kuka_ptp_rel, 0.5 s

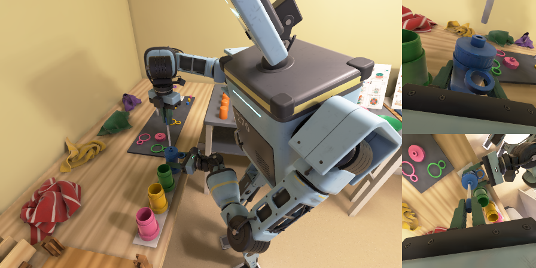R joints 108 48 -74 128 100 -102 40, 358 -189 282, 0 0 -100, -65 76 0, 11. L joints 51 4 -96 99 -46 -61 -97, 357 -186 72, 78 -60 -17, -61 -79 -1, 57. Torso joints 471. Base. Camera 445 464 718, -26 -75 -61, -95 32 1

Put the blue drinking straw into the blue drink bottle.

R: PTP_REL {A1 -1.16, A2 -0.12, A3 -0.68, A4 0.36, A5 -1.61, A6 0.68, A7 -0.24}
R: GRIP(7.5)
L: PTP_REL {A1 0.01, A2 0.05, A3 0.01, A4 0.06, A5 -0.01, A6 0.01, A7 0.01}
L: GRIP(47.6)
